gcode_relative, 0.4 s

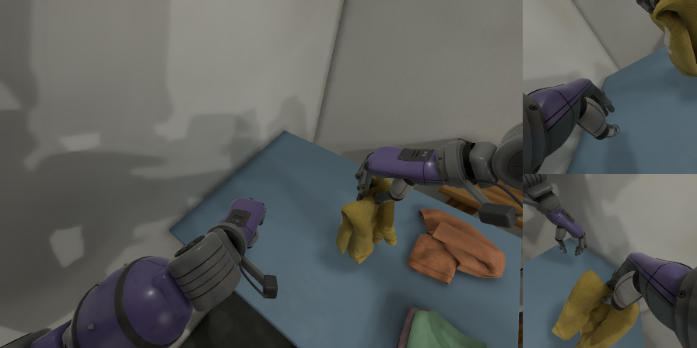R 437 -149 192, 8 12 -99, 53 84 14, 1, tips 15 34 124, 21 51 126, 3 49 126, -12 47 122. L 392 59 93, 26 -3 -97, -96 13 -26, 27, tips 15 -26 124, 21 -68 125, 4 -68 125, -13 -68 122. Base. Head 8 48. Camera 151 11 545, 66 9 -74, 14 -99 0

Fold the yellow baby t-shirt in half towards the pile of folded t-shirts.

T1 G91 G1 X0.1 Y-0.7 Z8.8 A0.7 B-0.7 C-0.2 S0.0
